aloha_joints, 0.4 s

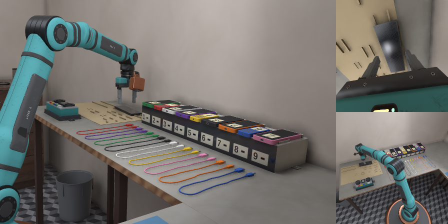R joints -49 21 83 -1 76 120, 595 602 57, 1 -1 -100, 95 32 0, 70. Camera 289 -1099 360, 29 94 -20, 96 -29 5
[-0.849, 0.373, 1.443, -0.016, 1.327, 2.096, 0.64]

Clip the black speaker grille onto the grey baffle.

[-0.833, 0.366, 1.477, 0.017, 1.282, 2.062, 0.64]
